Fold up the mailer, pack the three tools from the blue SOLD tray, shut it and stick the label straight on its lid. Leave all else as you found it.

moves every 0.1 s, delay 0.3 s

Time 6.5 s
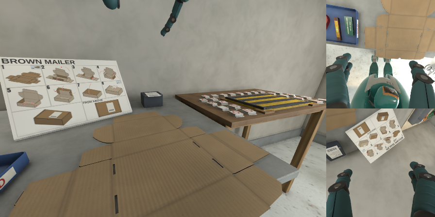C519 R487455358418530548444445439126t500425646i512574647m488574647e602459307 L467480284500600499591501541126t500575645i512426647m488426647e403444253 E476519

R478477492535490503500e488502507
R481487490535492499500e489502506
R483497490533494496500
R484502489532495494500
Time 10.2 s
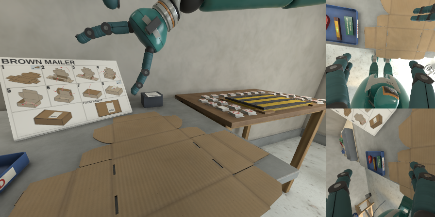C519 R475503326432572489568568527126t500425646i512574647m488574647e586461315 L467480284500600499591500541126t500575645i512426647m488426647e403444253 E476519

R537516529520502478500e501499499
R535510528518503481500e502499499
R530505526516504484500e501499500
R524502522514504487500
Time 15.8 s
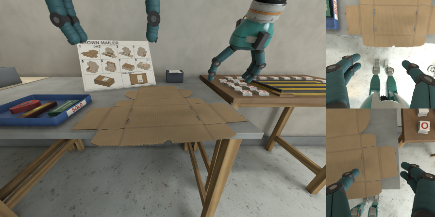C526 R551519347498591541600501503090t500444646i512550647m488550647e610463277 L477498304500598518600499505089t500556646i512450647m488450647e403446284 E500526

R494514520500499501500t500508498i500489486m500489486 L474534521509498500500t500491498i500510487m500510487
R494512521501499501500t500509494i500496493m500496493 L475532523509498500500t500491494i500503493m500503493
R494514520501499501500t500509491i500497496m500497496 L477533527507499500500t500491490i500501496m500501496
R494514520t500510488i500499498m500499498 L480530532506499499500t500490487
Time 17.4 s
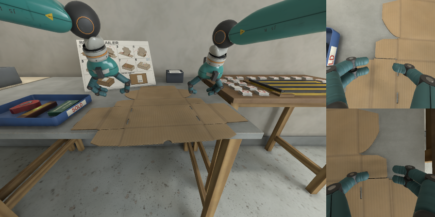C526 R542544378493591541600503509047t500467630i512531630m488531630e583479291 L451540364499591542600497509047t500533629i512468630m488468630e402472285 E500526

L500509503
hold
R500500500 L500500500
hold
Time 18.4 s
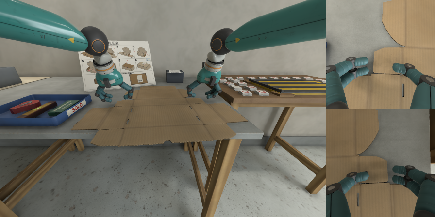C526 R542549379494591542600503509047t500467630i512531630m488531630e581482291 L451550369499591542600496509047t500533629i512468630m488468630e407479287 E500526

R500504500 Lm500500501
R500503500500499501500
hold
Rm500502502 Lm500499502
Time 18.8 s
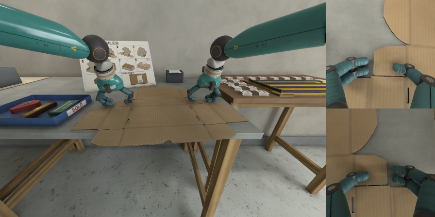C526 R543552380494591542600503509047t500467630i512531630m488531629e580483291 L450553369499590543600497509047t500533629i512468630m488469629e408480287 E500526

R499503499m500502503 L501503499m500499503
R499502495 L502503496
R500501489500501500500m500502503 L503502492m500499503
R501502480 L503503485m500499503
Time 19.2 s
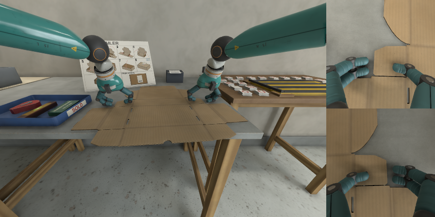C526 R543552380493591542599503510047t500467630i512531630m488531629e581483291 L450553369499590543600497509047t500533629i512468630m488469629e408480287 E500526

R502502474500502501500 L503502481500501499500
R503502470500503501500 L502503477500502499500
R503502469499504500500 L502503475500503500500m500498502
R503503468499504500500 L502503474499503500500
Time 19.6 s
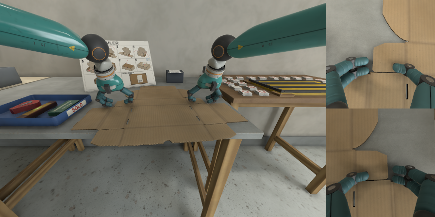C526 R543551374494590542600503509048t500467630i512531630m488532631e588482289 L451553365499590543600497509047t500533629i512468630m488469631e404479286 E500526

R503503469499503501500 L502503475499503499500
R503502470500503501500 L502504478499503499500m500497501
R503502473500503500500 L502504481500503500500
R502503480499502500500 L501504486
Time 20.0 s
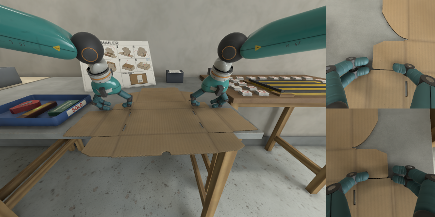C526 R544551361496590543600503504048t500467630i512531630m488532631e598481284 L452552356501590543600497504047t500533629i512468630m488469631e398478282 E500526

R502503487 L500503490
R501502492499501501500 L500503495499500499500
R501501497m500502500 L501502498
R501496503 L507493501497500500500
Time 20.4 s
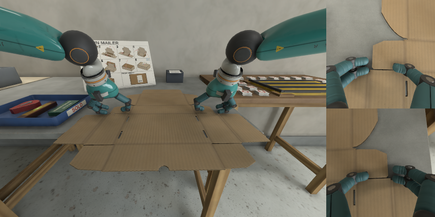C526 R545551352497590543600503501048t500467630i512531630m488532631e603481282 L453552349502590543600497501047t500533629i512468630m488468631e395478280 E500526

R502490507498500500500 L517485501494500500500m500498501
R502488508495500501500m500501500 L532486493489500500500m500500499
R502493507491500501500m500499500 L544495479484500501500m500501499
R501498505488499502500 L550501472481500502500m500502499
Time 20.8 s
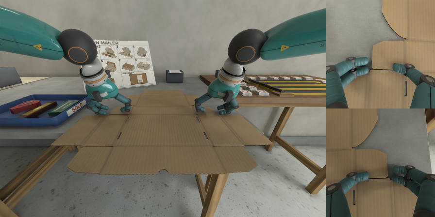C526 R545550352497591542600503501048t500467630i512531630m488533631e603480282 L455551349502592540600497501048t500533629i512468630m488467632e398476282 E500526

R499499504488499502500 L550501472481501502500
R499501503488499502500 L544503475483501501500
R499502502488499502500 L536506479486500501500
R500502502488500501500 L522512488491500501500
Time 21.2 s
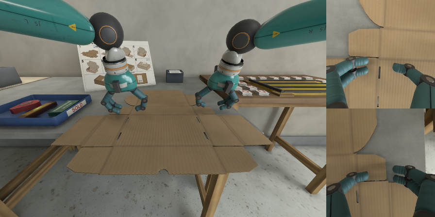C526 R546547354494596529600506501048t500467630i512531630m488533631e598478285 L474548340501598518600499501048t500533629i512468630m488468631e414477290 E500526

R500502502488500501500 L509518495496500500500
R499502502489499502500 L501521499
R499502502490499502500 L500519500
L500517500i500500501
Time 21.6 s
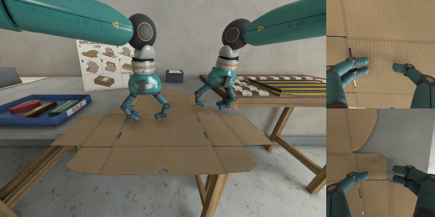C526 R545548355492599512600508500048t500467630i512531630m488532631e591479288 L487552332500600500600500500047t500533629i512468630m488468631e425481293 E500526

R501503502498500500500
Lt500501502i500501503m500501503
Lt500501503m500501504
Li500501504
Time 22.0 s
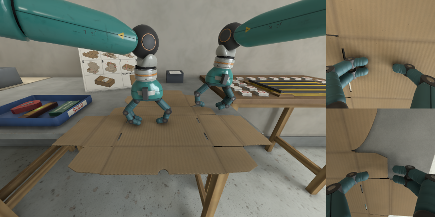C526 R545549355489599501599511500048t500467630i512531630m488532631e586480291 L487555332500600501600500501048t500533628i512467628m488467628e426482293 E500526

Lt500501504m500501505
R500499504 Li500501505
R501499505 Lt500501504m500501505
hold
Li500502504m500501505
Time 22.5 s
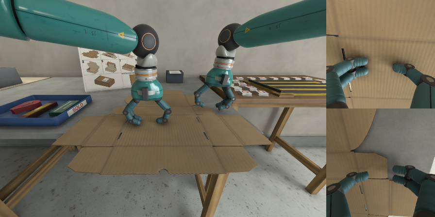C526 R545549355489599500599511500048t500467630i512531630m488532631e586480291 L487554332500600501600500501048t500532628i512467629m488467629e426481293 E500526

hold
Lt500502503
R500503503 Lm500501504
R498508505500499500500
R497513505
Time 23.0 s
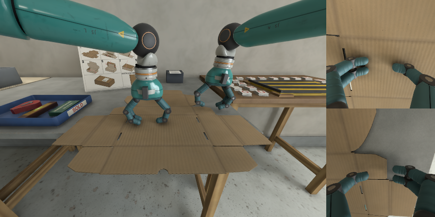C526 R545549356489599500599511500048t500467630i512531630m488532631e585480291 L487554333499600501600501501047t500532630i512468631m488468630e426481293 E500526

R498510504
R500505503
R501502503 Lt500502503
R500503502
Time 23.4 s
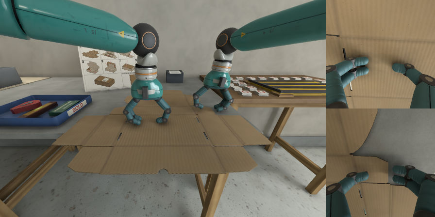C526 R545552357490599500599510501048t500467630i512531630m488532631e583482291 L487554332499600500600501501047t500532630i512468631m488468630e426481293 E500526

R497504502
R494504502 Lt500503502
R493504502
R492504502
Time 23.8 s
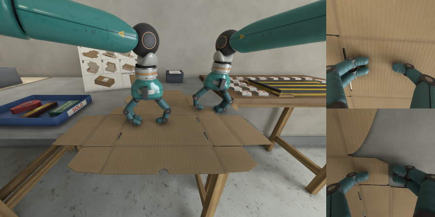C526 R544553357490599501599510501048t500467630i512532630m488532630e582482292 L487554333499600501600501501047t500532630i512468631m488468631e426481293 E500526

R492503501
R494503501
Li500500502
R496504501m500498501 Lt500503502
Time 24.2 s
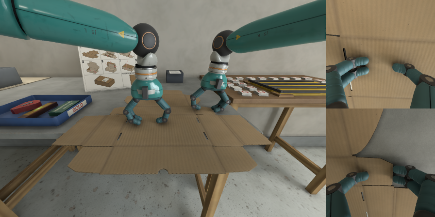C526 R542553357490600501600510501049t500467630i512532630m488532630e581482292 L487554333499600501600501501047t500533630i512468631m488468631e426481293 E500526

hold
Ri500497501 Lm500500503
R497501501m500497501
R496493501m500496500 Lt500502502
R494483501i500496500 Lm500499504
R490475502
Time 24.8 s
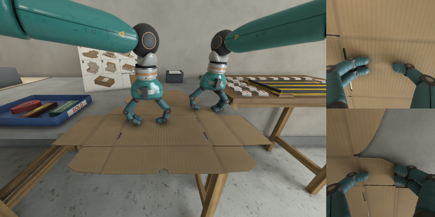C526 R541553357490600501600510501050t500467630i512534631m488534631e580482292 L487554333499600500600501501047t500533629i512468630m488468630e426481293 E500526

R483473502i500495499m500495499
R472474501 Lt500502502
R461480501i500494498m500494498
R451497501m500493498 Lt500501502
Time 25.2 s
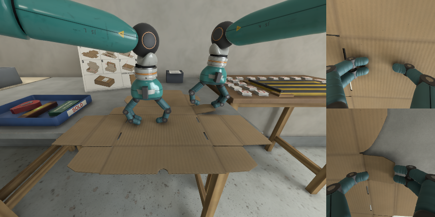C526 R539545357490600501600510501050t500467630i512534632m488534632e581477293 L487554333499600501600501501047t500533629i512468630m488468630e426481293 E500526

R447516500499499501500i500493499m500493499
R450533500i500496502m500496502
R462542501 L500518500t500501502
R473533502i500504503m500505503 Li500500503
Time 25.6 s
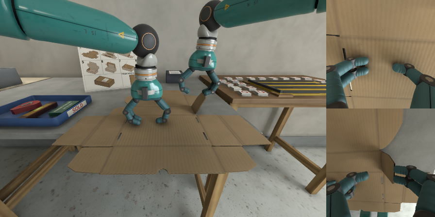C526 R524536357490600501600510501044t500467630i512528626m488528626e568474296 L487554333499600501600501501047t500532629i512468630m488468630e426482293 E500526

R484524502i500504502m500505501
R494515502i500504502m500504501
R499502502i500503502 Lm500499505
R502486500i500503502m500502501 Lt500500503
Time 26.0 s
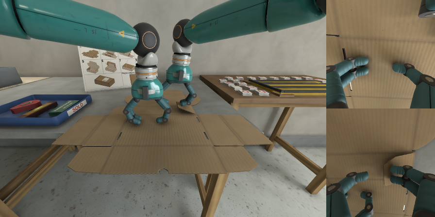C526 R509549356490599500599510501045t500467630i512528630m488528630e554481295 L487554333499600501600501501047t500532629i512468630m488468630e426481293 E500526

R506470496500498500500i500503502m500502501
R513460489503493500500m500501500 Lt500500502
R519463480505487501500i500500499
R524472472506481501500 Lt500501502
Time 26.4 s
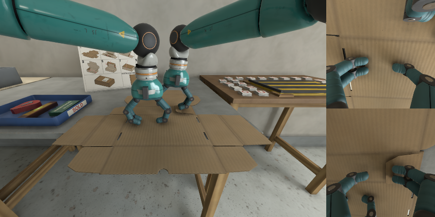C526 R509546356490599500599510501048t500467630i512532631m488531630e559477296 L487554332499600500600501501047t500532629i512468630m488468630e426481293 E500526

R526482466508476500500i500499499 Lm500500504
R525491461509472499500 Li500501502
R519498456510468498500
R509506452511465496500 Li500502502
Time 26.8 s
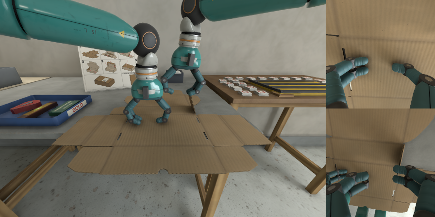C526 R517531346489599507597509524048t500467630i512532631m488532631e583471293 L487554332499600500600501501047t500532630i512467631m488467630e426481293 E500526

R499514451511464494500
R491520451511465493500 Lt500502502m500501504
R488523451511465492500
R488523451511465492500
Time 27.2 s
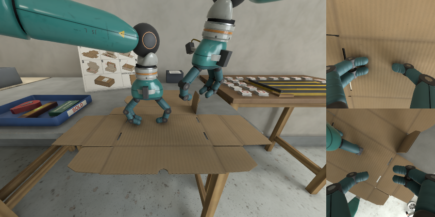C526 R524531326488597519575496566048t500467630i512532631m488532631e599470286 L487554333499600500600501501047t500532630i512467631m488467630e426481293 E500526

R488524452511466493500
R490526460509471494500 Li500502502
R493531474506480496500
R496531493503489498500
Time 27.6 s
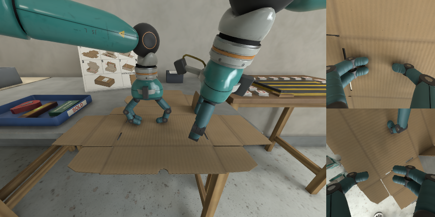C526 R519540304487594530531475592048t500467630i512532631m488532631e599474285 L487554333499600500600501501047t500532630i512468631m488468630e426481293 E500526

R498527510501496499500
R500513519
R501494520
R500477523t500504500
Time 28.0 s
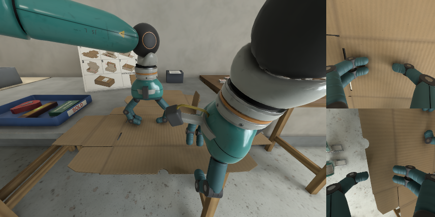C526 R516552296483592534504466594048t500467630i512532631m488532631e597482285 L487554333499600500600501501047t500532630i512468631m488468630e426481293 E500526

R499466526t500508499
R498463534t500512498
R496468545t500516497e498473504
R496479552t500518497 Lm500499504
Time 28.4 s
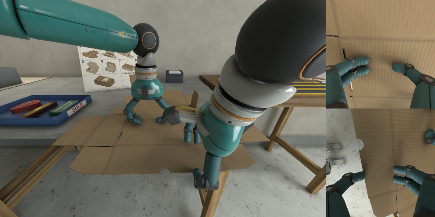C526 R517549301484593533503467594058t500457631i512532631m488532631e598476286 L487554333499600501600501501046t500532630i512468631m488469630e426481293 E500526

R496494554t500518497 Li500501501
R496507549t500515499 Lm500498504
R499512533
R501508520t500505500
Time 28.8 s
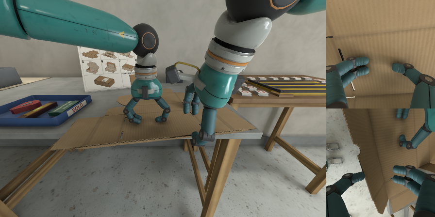C526 R516536316483593533503467594050t500465628i512532631m488532631e597468287 L487554334499600501600501501045t500531630i512469631m488469630e426481293 E500526

Rt500503501 Li500500502
R502498507500503500500t500500501 Lm500497504
R504490508500507501500t500498501 Lt500503502
R505483511501511502500t500498501 Li500500502
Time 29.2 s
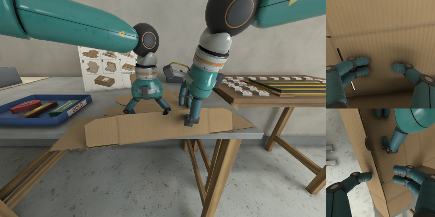C526 R515540327483593534504466594041t500474628i512532631m488532631e595470288 L487554334499600501600501501045t500531629i512469630m488469630e426481293 E500526

R505480511501512502500t500497501 Lm500497504
R503483509501510502500t500498501 Li500499502
Rt500498501 Lm500496504
R501498502t500498501
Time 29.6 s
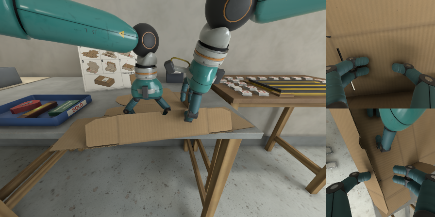C526 R517536330485592536514466593044t500471629i512532631m488532631e595468288 L487554334499600501600501501045t500531629i512469630m488469630e426481293 E500526

Rt500497501 Lm500496505
hold
Rt500498500 Lm500496505
Lt500504502
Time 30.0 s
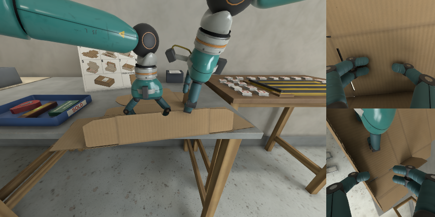C526 R517532331486592538521466592046t500469630i512532631m488532631e595467288 L487554334499600501600501501045t500531629i512468630m488469630e426481293 E500526

R497504503498507501500t500498501 L496511498499497499500
R491507505495518504500 L489498503499492499500m500495505
R485510506492528506500 L477485511500488498500i500498502
R482511507490534507500 L465474519501487497500t500501500e473482496
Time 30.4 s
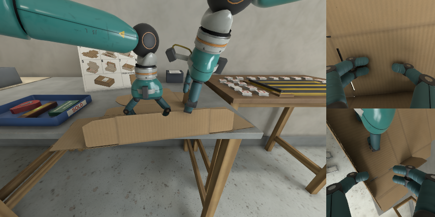C526 R518532331487592537522466592048t500467630i512532631m488532631e594467288 L487554334499600501600501501045t500531629i512469630m488469630e426481293 E500526

R480512507490536507500 L455475520501491496500t500499499i500500499m500501498
R481513506490537507500 L448486519500496495500t500498499m500504497
R481515506490537507500 L444496519500499495500m500504497
R481516506491537508500t500501499 L445501521501500495500t500499499i500500499m500502498
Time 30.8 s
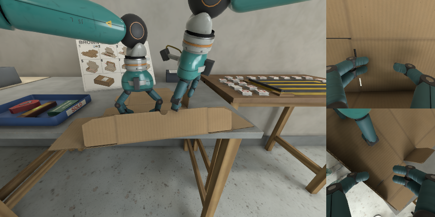C526 R512534334492595529559481578048t500467630i512532631m488532631e584471292 L476546338502600501599498517052t500535631i512468632m488464635e416475291 E500526

R482521503493533506500 L455510520501500496500
R485526500496525503500 L472520518
R490527499499515501500 L487520513
R495525499500507500500 L497511506
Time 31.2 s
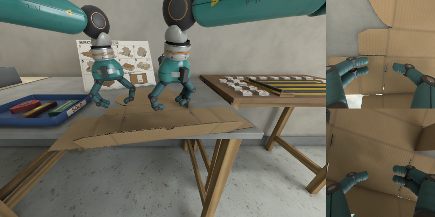C526 R504541336495598519593498538049t500466630i512532631m488532631e573478294 L453544347509600502598491519047t500533630i512468631m488468631e404475286 E500526

R499522499 L500504501
R499520499
R500516500500500500500
hold
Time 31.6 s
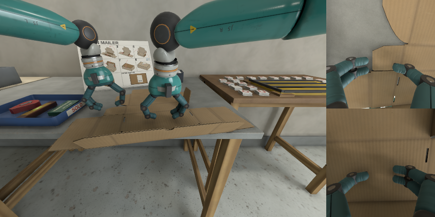C526 R500551336497598517598500519048t500467630i512532631m488532631e567484293 L448549351510599502598489518047t500533629i512468631m488468631e405478286 E500526

R501514499m500499504
hold
R501513499m500498505
Rt500499503m500498506
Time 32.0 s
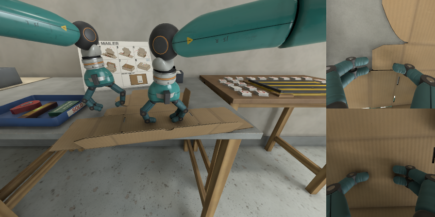C526 R500553336497598518598500518048t500468628i512532631m488533627e567485294 L448550351510599502598490518047t500533629i512468631m488468631e405478287 E500526

hold
Rm500498507 L500500503
hold
Rt500500503m500498507 L500501502
Rt500500503
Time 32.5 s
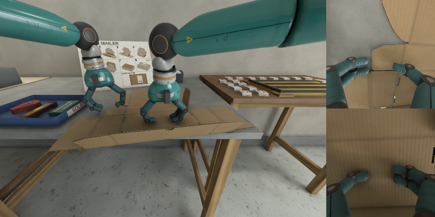C526 R500553336497598517598499518048t500467628i512532631m488532628e567484294 L448550351510599502598490518047t500533629i512468631m488468631e406478287 E500526

Rm500499507
Rm500499507 L499502502
L499507503
L499512503
L499511502
L499506502
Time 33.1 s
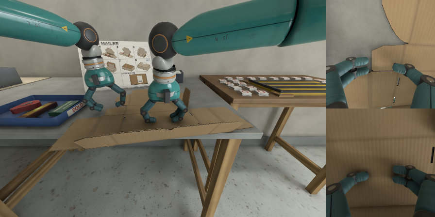C526 R500553336498598517598499518048t500467630i512532631m488532630e567484294 L448550352510599502598490518047t500533629i512468631m488468631e406479287 E500526

L500503502
Rm500500507 L500503502
L502504502
L505504502
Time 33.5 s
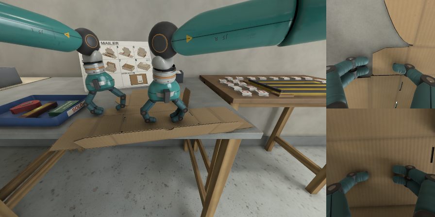C526 R500553336498598517598499518048t500467630i512532631m488532630e567484294 L447554352510599502598490518047t500533629i512468631m488468631e407480287 E500526

L507503503
L508503503
L507503503
Rt500500501 L506503503
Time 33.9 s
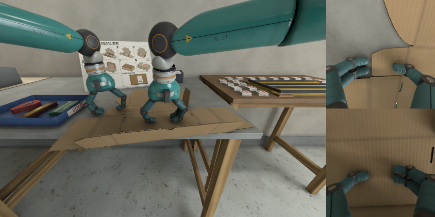C526 R500553336498598517598499518048t500467630i512532631m488532630e566484294 L449554352510599502598490518047t500533629i512468630m488468630e408481288 E500526

L505503502i500501501
hold
Rm500501507
Rt500499501 Li500503500m500503501
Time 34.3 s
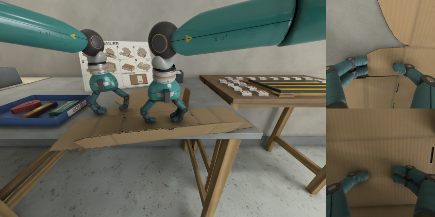C526 R500553337498598517598498518048t500467630i512532631m488532630e566484294 L451554353509600502598490519049t500533629i512467630m488466630e410481288 E500526

L504502502
Rm500501506 L504495502i500504500m500504501
Rt500499502 L506485503
L509476504i500505499m500505499
L515472504i500506499m500506499
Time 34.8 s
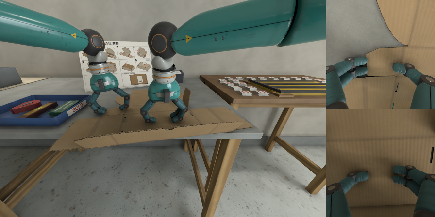C526 R500553336499598517598498518048t500467630i512532631m488532630e566484294 L451553353509600502598491519050t500533629i512466631m488466631e409480288 E500526

Rt500499502 L526473506
L536478508i500507498m500507498
L547493509m500508498
Rm500501506 L553512510i500508499m500509499
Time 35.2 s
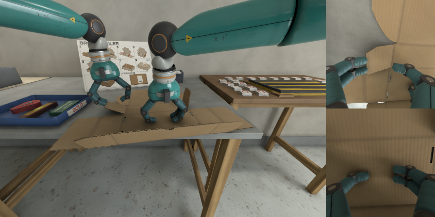C526 R500553337499598517598498518048t500468630i512532631m488532630e567484294 L455542354509600502598491519050t500533629i512465632m488465632e411475290 E500526

Rt500499501 L551531510
L540541508i500498505
L527533507i500496503m500495503
L517524505i500496502m500495501
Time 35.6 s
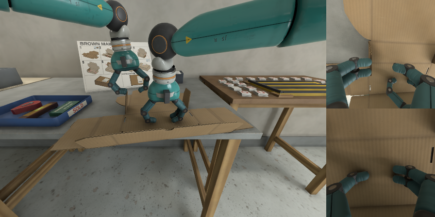C526 R500553337498598517598499518048t500467630i512532631m488532630e566484294 L474542357509600502598491518040t500533629i512475628m488475628e429475295 E500526

L508518503i500496501
Rt500500502 Li500496501m500497500
Li500497502m500498501
Rm500502507 Li500497502
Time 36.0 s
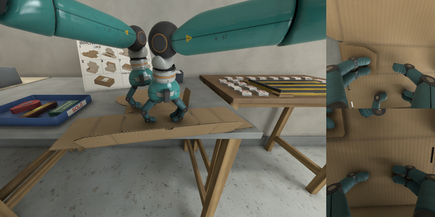C526 R500553337498598518598499518048t500467630i512532631m488532630e566484294 L483551359510600502598490519045t500533629i512470630m488470630e440480295 E500526

Lt500497501i500503502m500503502
L498505502t500496500i500504501m500504501
L497502502t500496500i500504501
L495499502499500500500t500495500i500504501m500504501
Rm500502506 L493495502499500501500t500495500i500504501m500504501
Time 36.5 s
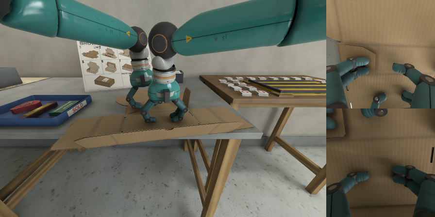C526 R500553337498598518598499518047t500468630i512532631m488532630e566484294 L483551359509600502598491519042t500531630i512471630m488471630e440480295 E500526

L491491502i500505500m500504500
L490490502500500501500t500497500i500505500m500505500
L489490502500500502500t500498500i500505500m500505500
L489490502499500502500t500498500i500505500m500505500
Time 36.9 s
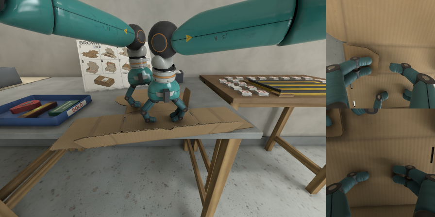C526 R500552336498598517598499518047t500468630i512532631m488532630e566484294 L480549359508600502598492519032t500525630i512476631m488475630e438479295 E500526

L487492501499500502500t500497500i500505500m500505500
L485495500499500502500t500496500i500505500m500505500
L483498499499500502500t500496500i500505500m500505500
L483501499499500502500t500496499i500505500m500505500
